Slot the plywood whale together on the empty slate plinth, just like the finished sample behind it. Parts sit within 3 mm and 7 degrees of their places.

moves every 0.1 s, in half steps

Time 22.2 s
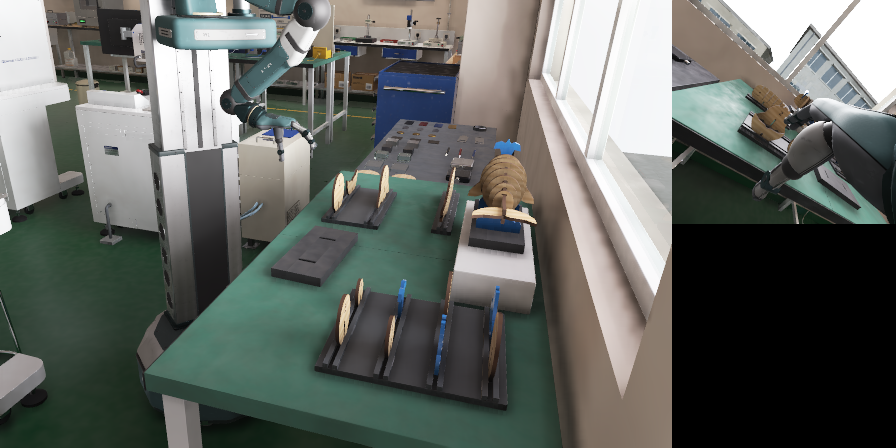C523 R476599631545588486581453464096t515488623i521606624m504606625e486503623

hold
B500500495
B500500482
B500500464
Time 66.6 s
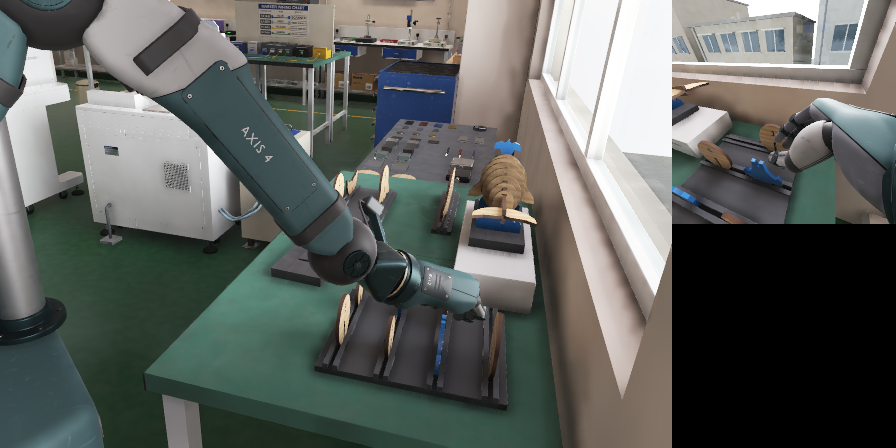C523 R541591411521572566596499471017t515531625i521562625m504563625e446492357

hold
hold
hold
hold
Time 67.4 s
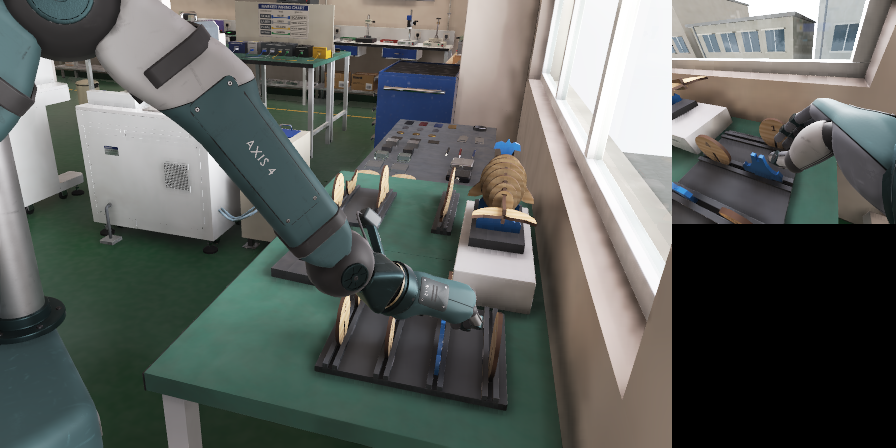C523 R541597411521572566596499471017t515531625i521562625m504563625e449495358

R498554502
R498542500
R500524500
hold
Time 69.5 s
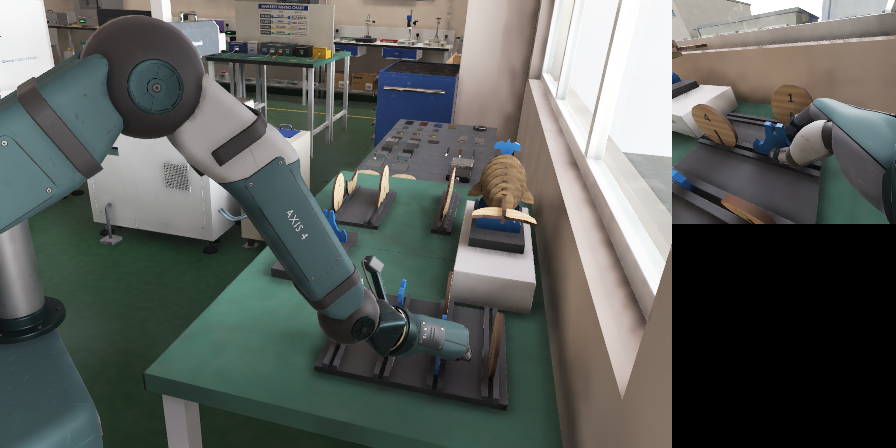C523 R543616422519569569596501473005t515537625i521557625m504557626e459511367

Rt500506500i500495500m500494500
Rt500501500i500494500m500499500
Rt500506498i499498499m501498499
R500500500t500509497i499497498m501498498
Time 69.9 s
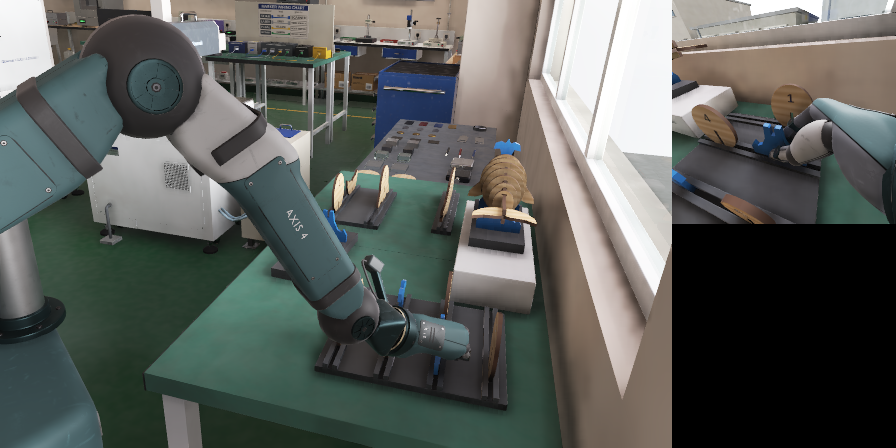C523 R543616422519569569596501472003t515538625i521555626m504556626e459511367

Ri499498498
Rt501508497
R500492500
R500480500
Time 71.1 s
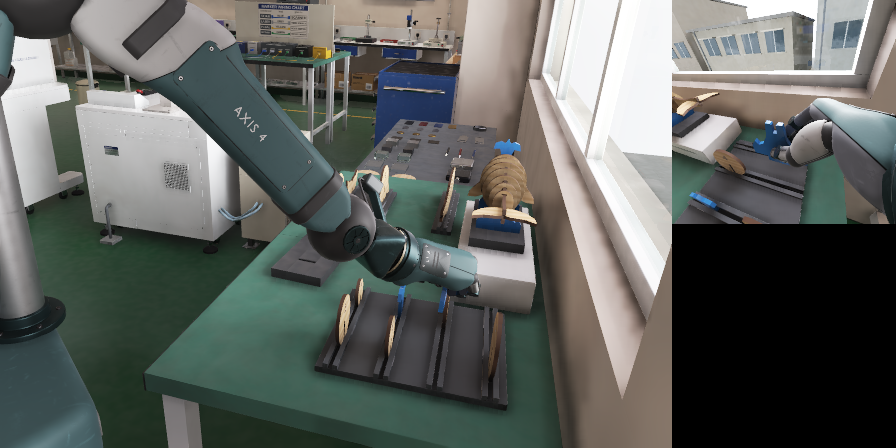C523 R541585416521569569595500470002t515539625i521556625m504556625e444490357

R455478413500510500500
R449494406500512500500
R445498408498512500500
R445500412498512500500
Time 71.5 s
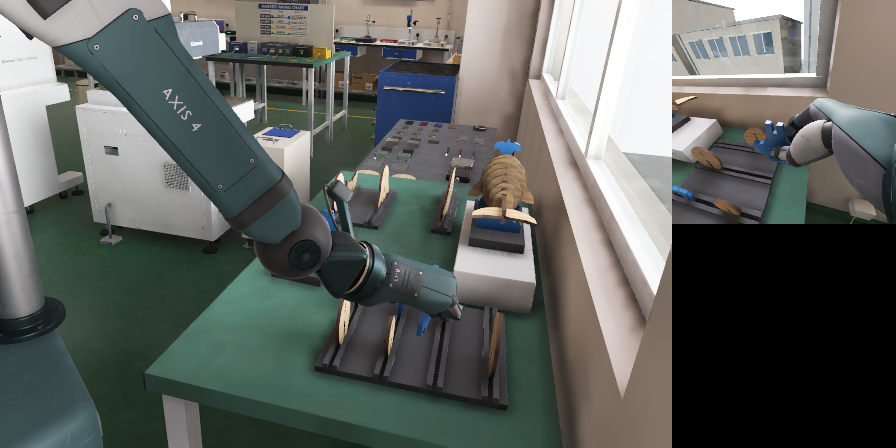C523 R529582395528569567592500462002t515539624i521556625m504556625e435482349

R450502424498510502500
R460502444500508502500
R474502463500506500500
R488502481
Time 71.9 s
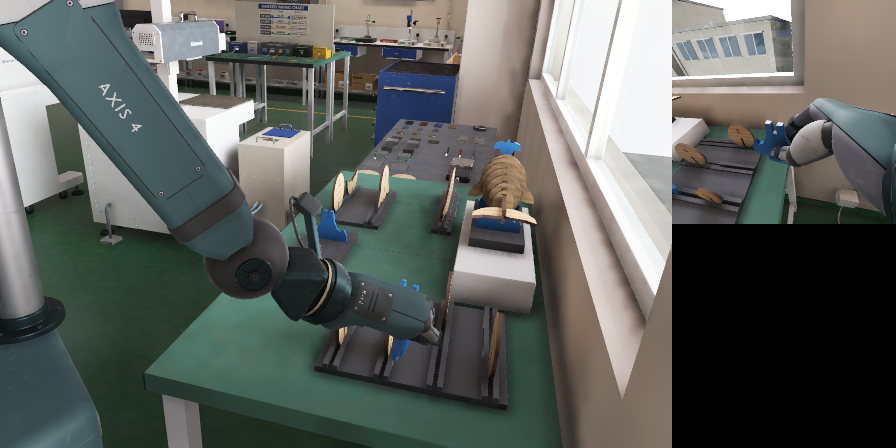C523 R522582384531569565590500457002t515539624i521556625m504556625e428478344

hold
hold
hold
R483500492
R461500486
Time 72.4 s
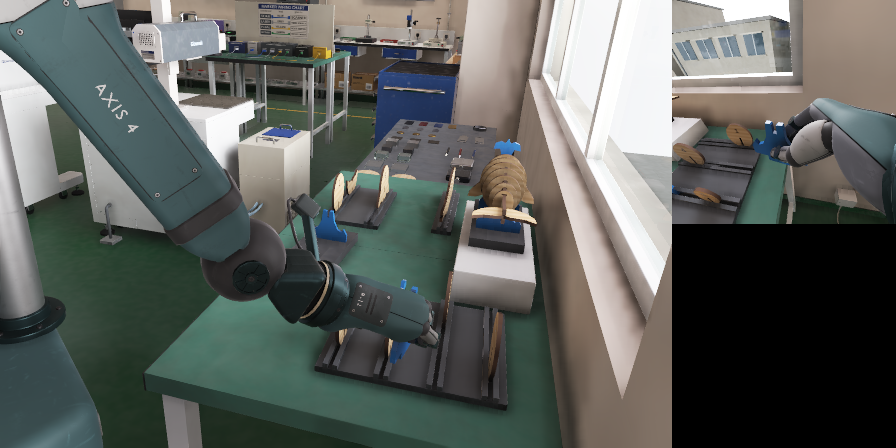C523 R521582384531569565590500457002t515539624i521556625m504556625e427478343

R440500476
R432498473
R440500476500500502500
R455500483500500502500
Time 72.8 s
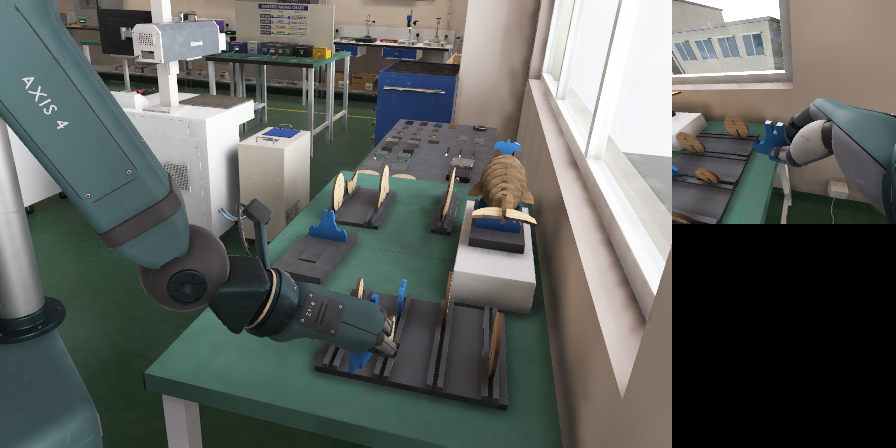C523 R510582379532569565590500456002t515539624i521556625m504556625e419474340

R477500492
R492500499500500500500
hold
hold
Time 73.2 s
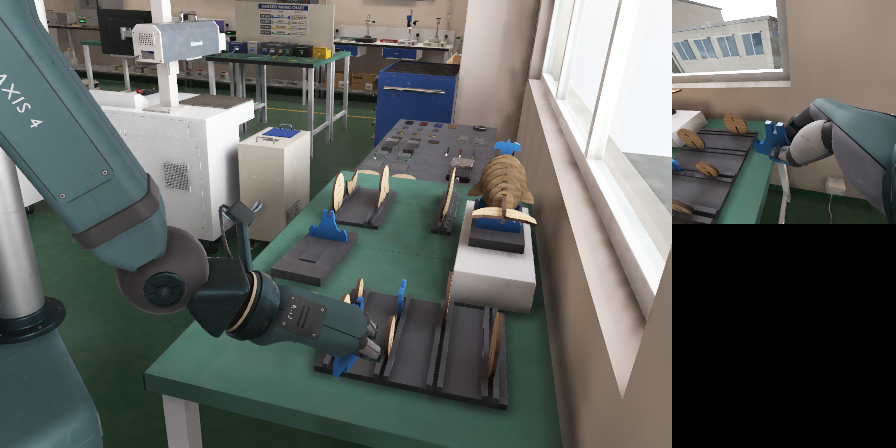C523 R506582377532570565590500456002t515539624i521556625m504556625e417474340

R500500500
B500500507
B500500519
B500500535
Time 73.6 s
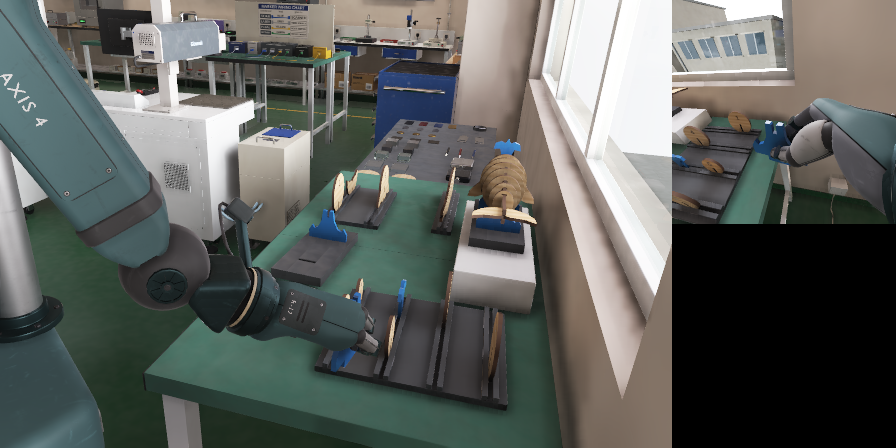C523 R505582381529570566591500459002t515539624i521556625m504556625e417474340

R500500502 B500500548
B500500560
R498500502 B500500568
R498498502 B500500575
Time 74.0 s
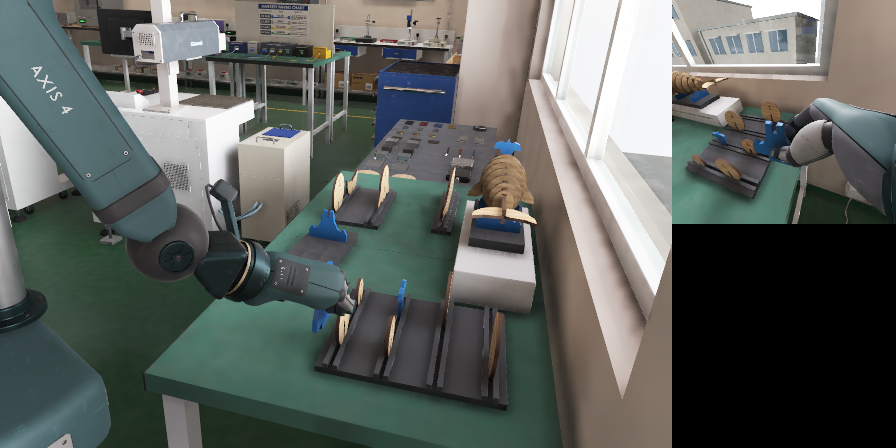C523 R496582402517570570597500476002t515539624i521556625m504556625e417474345

B500500578
R500500500500500500500 B500500578
R500500500 B500500575
B500500570
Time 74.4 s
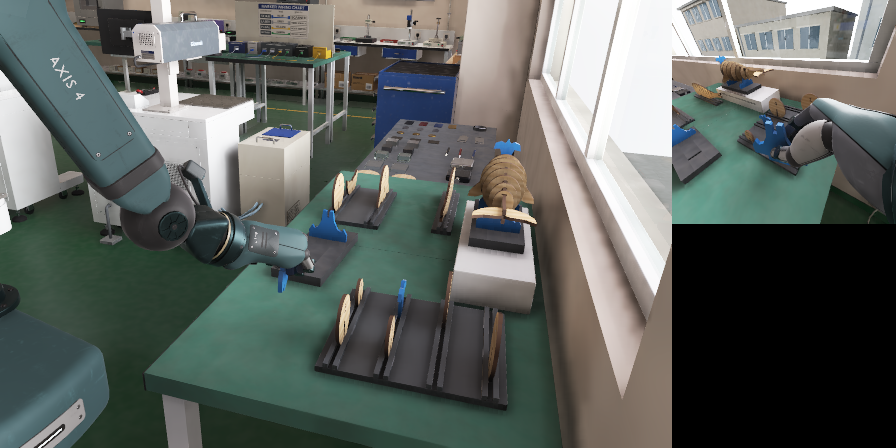C523 R481582425502570572600500498002t515539625i521556625m504556625e416474352

B500500563
B500500552
R500500498 B500500539
B500500525
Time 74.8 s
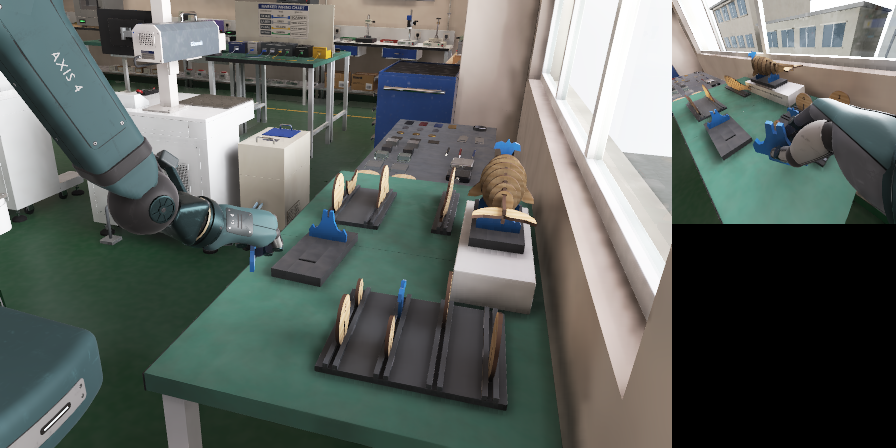C523 R469582437492570571599500511002t515539625i521556625m504556625e415474357

hold
R502500498 B498500499
B495500489
B491500482
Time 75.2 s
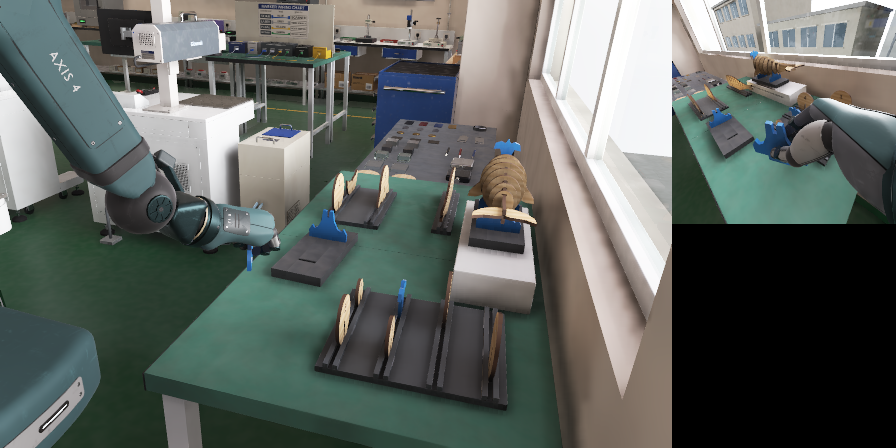C523 R469582437492570571599500511002t515539625i521556625m504556625e414474357

B488500474
B484500467
R500498498500500500500 B481501460
B477501454
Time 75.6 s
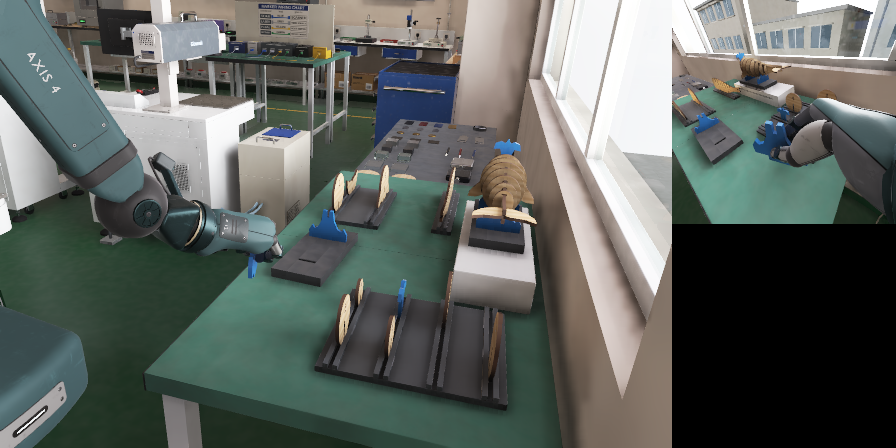C523 R471582430500570572600500501002t515539625i521556625m504556625e409474357

B474501449
B471501443
R500500500 B468502436
B466502431
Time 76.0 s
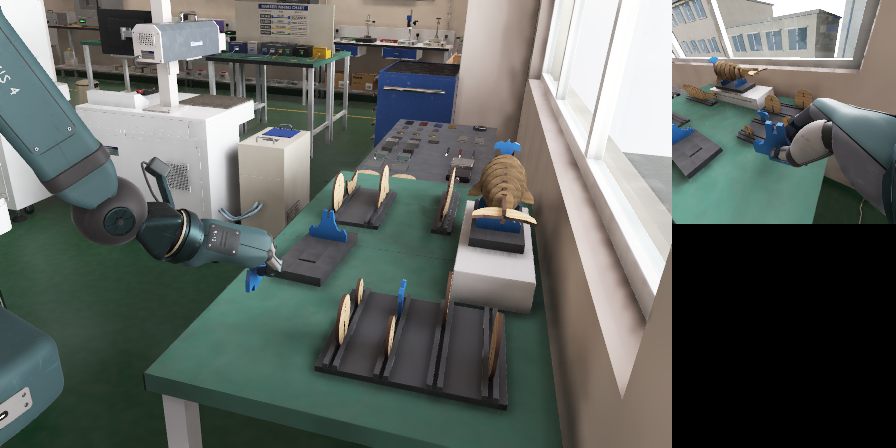C523 R473582420512570571599500484002t515539625i521556625m504556625e400474358

R500500498 B463502427
B461503424
B459503419
Rt501507498i500497499m500498500 B458503417
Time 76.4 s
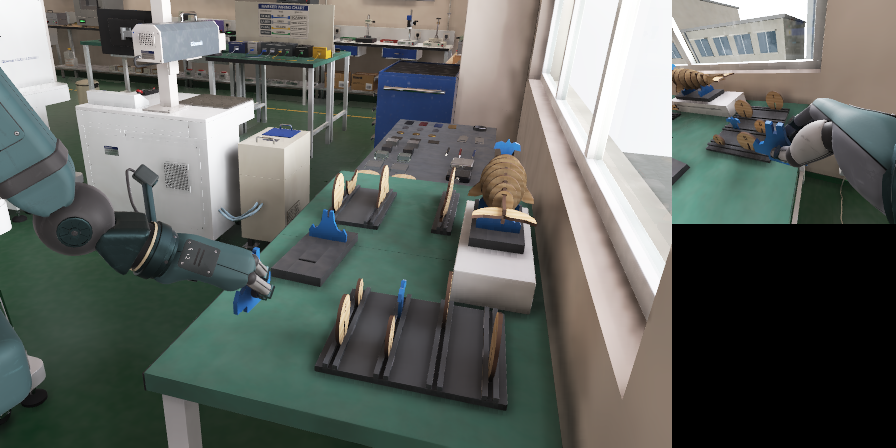C523 R473582405527570566593500462002t515539625i521556625m504556625e388474361

B457503416
B456504413
B456504411
B455504411
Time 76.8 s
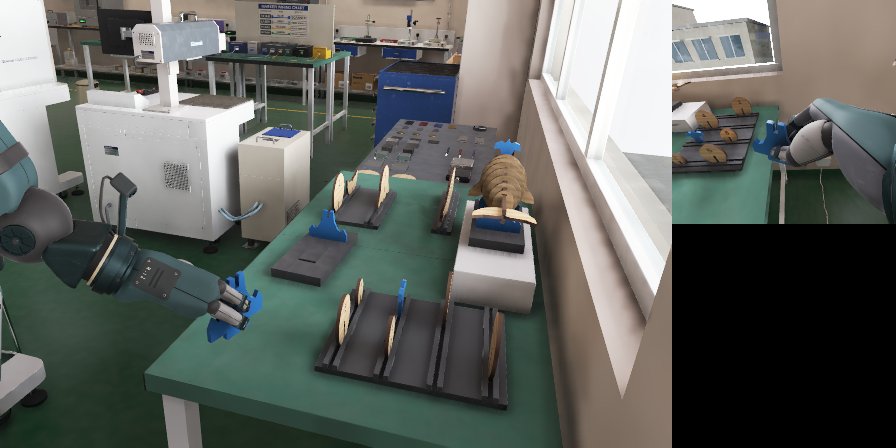C523 R469582389543570557580500440002t515539624i522556625m504556626e376474368

B455504413
B456504413
R500500498 B457504414
B457504417
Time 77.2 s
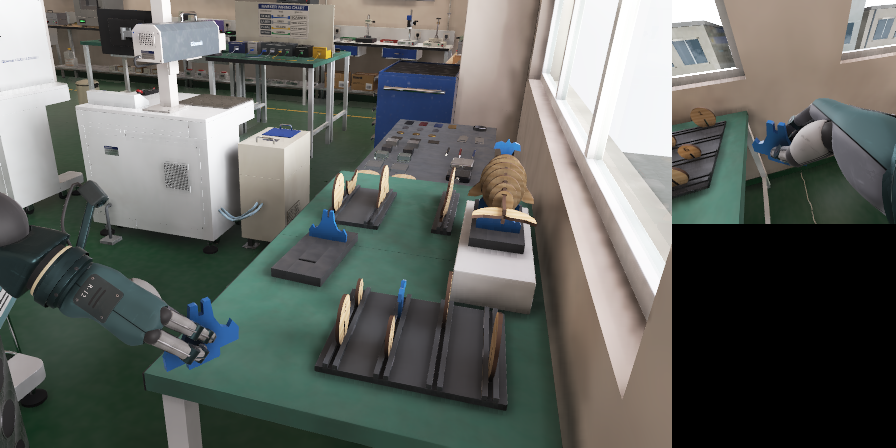C523 R462582375556570545562500422002t515539624i522556625m504556626e366474378

B458504419
R500500502500500500500 B460503423
B462503426
B465503430
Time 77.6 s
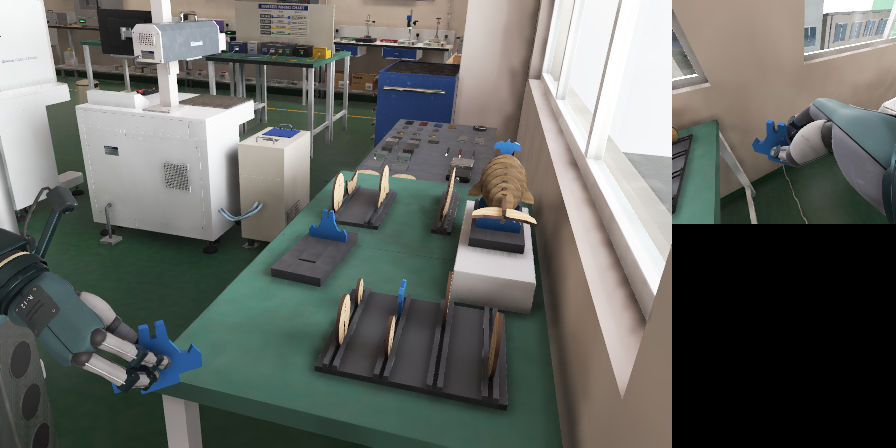C523 R452582365565570531543500410002t515539624i522556625m504556626e359474389

B467503434
B470503441
B472502447
B475502453
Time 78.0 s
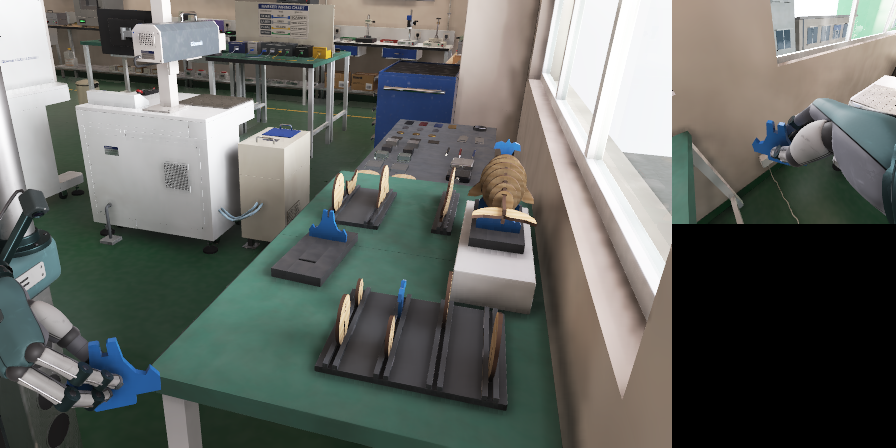C523 R443582359569570520528500404002t515539624i522556625m504556626e356474398

B478502459
B482502465
R500500500m500497498 B486501472
R502500500 B490501478
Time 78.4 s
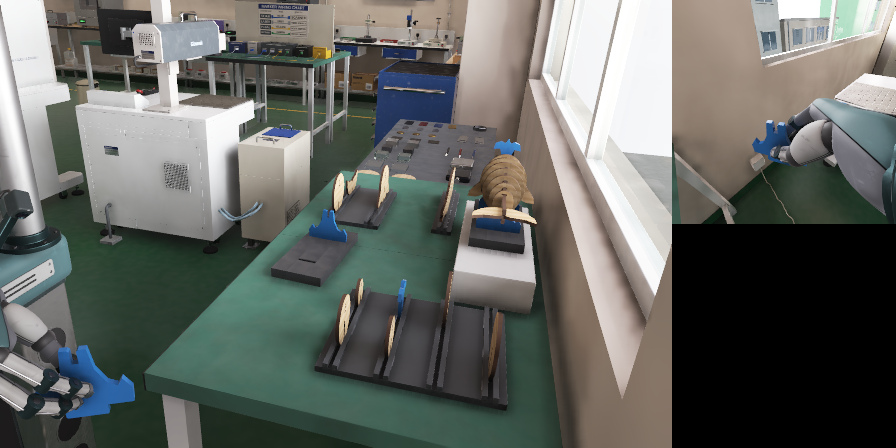C523 R438582356571570513518500402002t516539624i522556625m504556626e355474404

B493501484
hold
B497501496
B495501498
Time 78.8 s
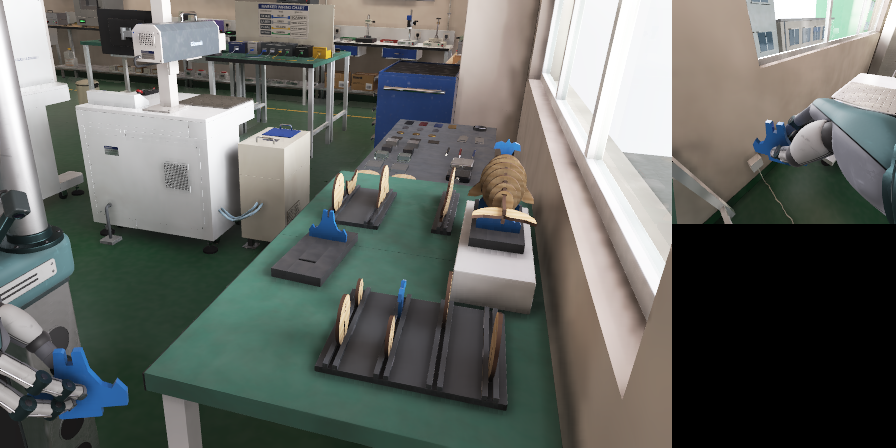C523 R437582355571570512516500401002t516539624i522556625m504556625e355474406

B490501498
B485501501
R500498502 B480501503
B475501505
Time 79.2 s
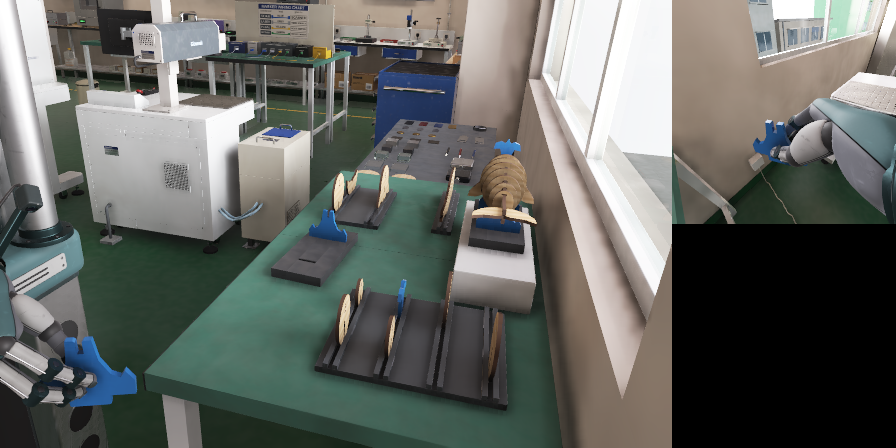C523 R438582361571570511515500401002t516539624i522556625m504556625e356474411

B470501506
B465500508
B461500509
B457500509
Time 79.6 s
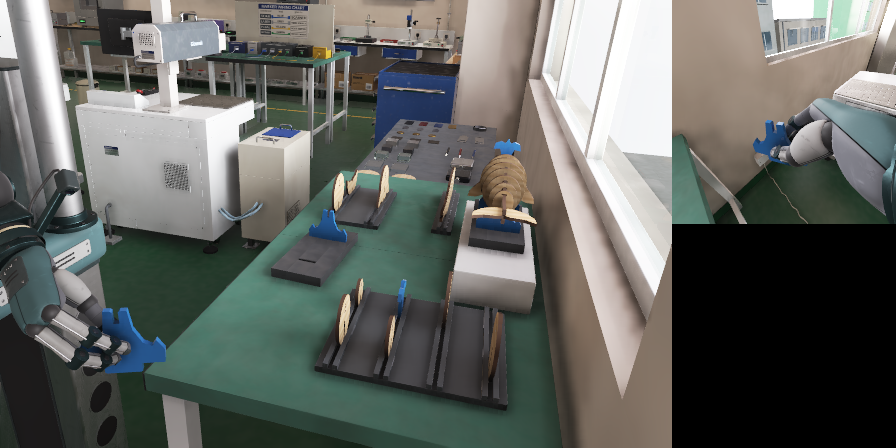C523 R442582375571570511515500401002t516539624i522556625m504556625e360474425

B453499508
B448499509
B444499507
B441499506
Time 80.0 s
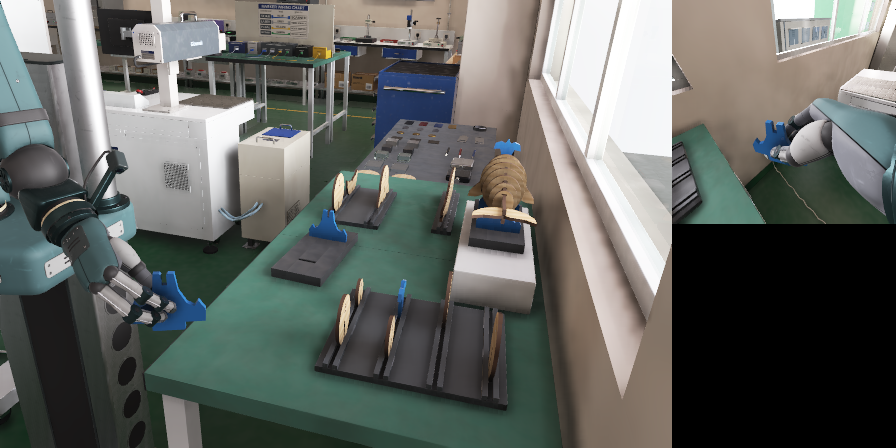C523 R448582393571570511515500401002t516539624i522556625m504556625e366474445

B438499506
B435498505
B432498504
B430498502
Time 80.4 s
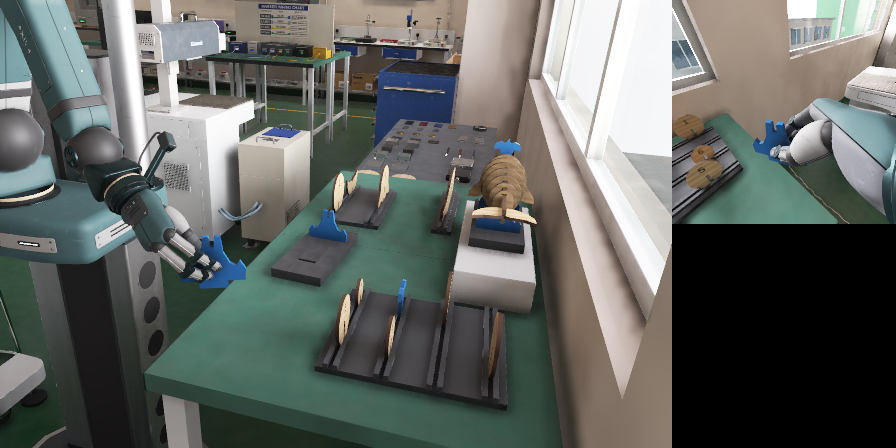C523 R457582419571570512516500401002t516539624i522556625m504556625e375474470

B427499499
B425499499
B424499499
B423499500
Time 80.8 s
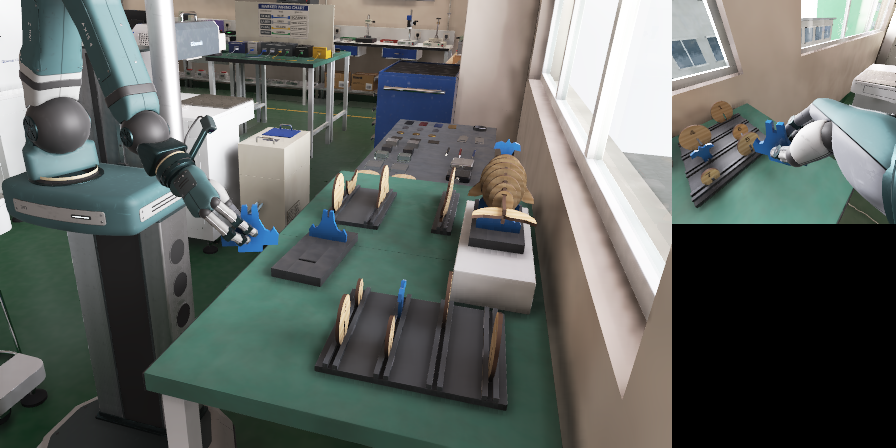C523 R467582453571570512517500401002t516539624i522556625m504556625e383474499

R500500500 B421499498
B421499498
B421499498
B420499498
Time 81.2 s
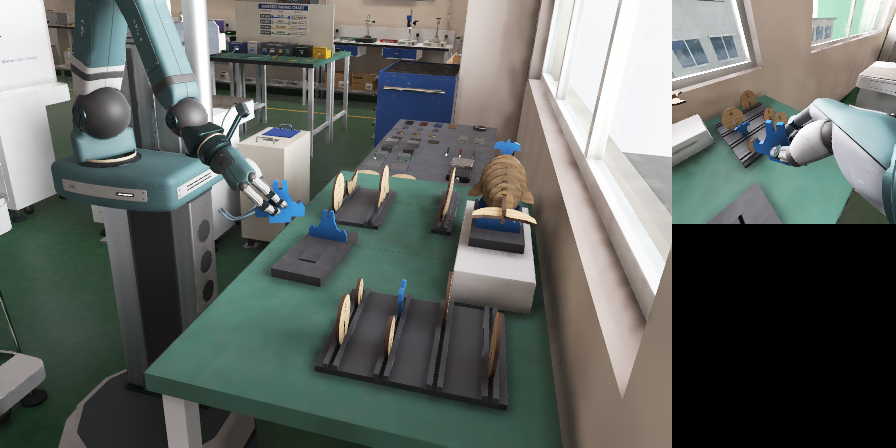C523 R477582484571570512517500401002t516539624i522556625m504556625e393474530

B421500498
B422500498
B423500499
B423500500
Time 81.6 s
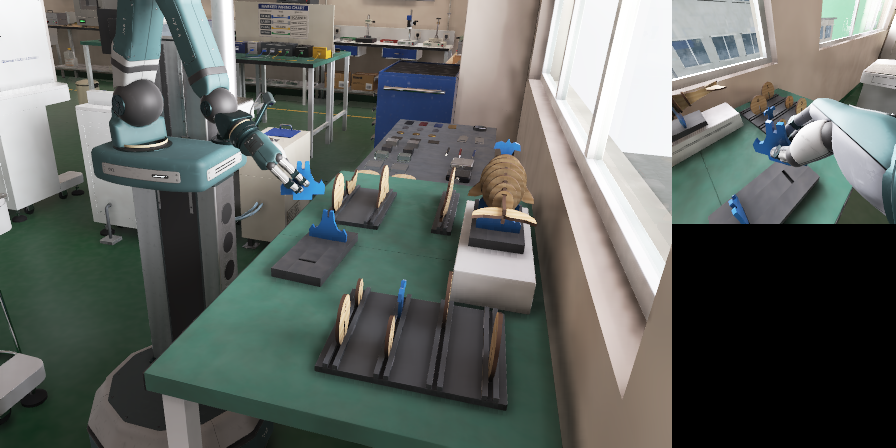C523 R486582515571570512516500401002t516539624i522556625m504556625e402474561

B425500500
B427500500
B430500500
B432500500
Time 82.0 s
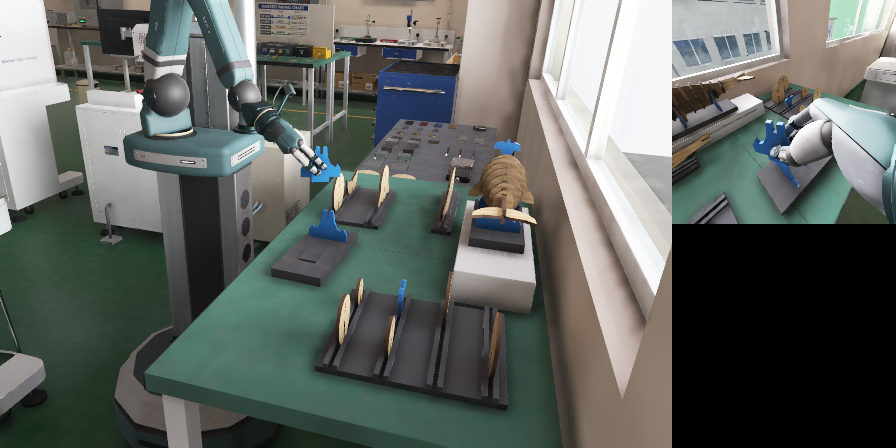C523 R495582543571570512516500401002t516539624i522556625m504556625e411474590

B435500500
B438500500
B441500500
B444500500
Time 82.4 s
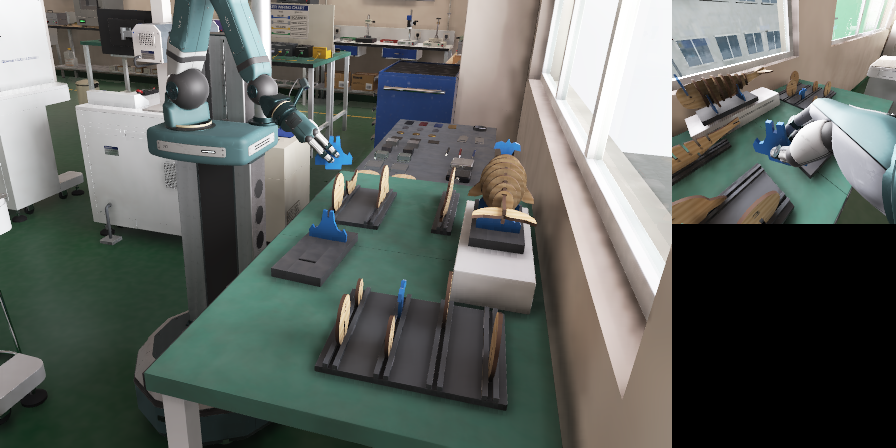C523 R502582568571570512516500401002t516539624i522556625m504556625e419474615

B448500500
B452500500
B457500500
B461500500
